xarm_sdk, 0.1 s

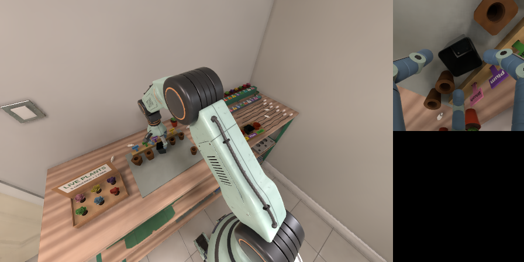R 549 75 949, 0 0 -100, 99 12 0, 73, tips 0 -45 147, 38 22 147, -38 22 147. Base. Head -33 46. Camera 39 166 1534, 58 -38 -72, -55 -84 0
arm.set_servo_cartesian([549.1, 75.5, 948.9, 179.9, 0.0, 96.9])
arm.set_gripper_position(436)
arm.move_thumb(0.0, -45.2, 146.7)
arm.move_index(38.2, 22.0, 146.7)
arm.move_middle(-38.3, 22.0, 146.8)
base.move(0.0, 0.0, 0.0)
head.move(-33.3, 46.2)

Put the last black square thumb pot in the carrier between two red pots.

arm.set_servo_cartesian([549.1, 75.5, 923.5, 179.9, 0.0, 96.9])
arm.set_gripper_position(463)
arm.move_thumb(0.0, -46.9, 146.7)
arm.move_index(40.5, 23.5, 146.6)
arm.move_middle(-40.5, 23.1, 146.7)
base.move(-0.1, 0.0, 0.0)
